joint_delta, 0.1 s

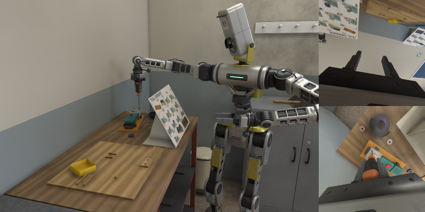R joints 89 112 -78 77 -92 102 155, 175 -683 211, -1 0 -100, 16 99 0, 29. L joints 60 63 -90 128 -86 -14 150, 409 46 216, 50 -87 0, 87 50 0, 60. Torso joints 467. Base. Camera 1433 539 584, -74 -61 -27, -63 77 -1

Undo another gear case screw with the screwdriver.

R494502487502505482430471 L500499500499503500497500 B500500500
